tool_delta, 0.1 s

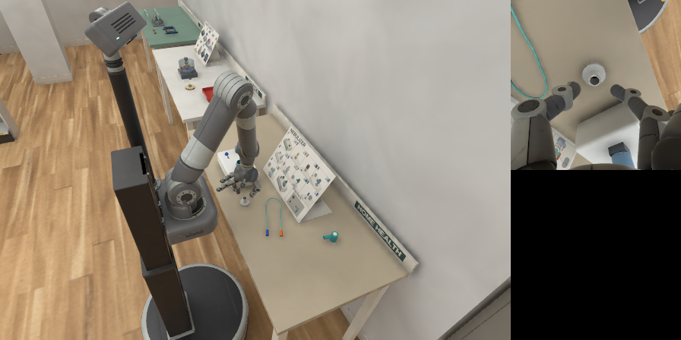R -23 1084 1038, -5 100 2, -98 -5 21, 46, tips 0 -36 176, 30 124 157, 0 33 178, -30 124 157. Base. Camera 1169, 2 67 74, 100 -3 0

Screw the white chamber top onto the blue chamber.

R500500509500500500491t500505500i500500500m500495500r500499500 B500500500
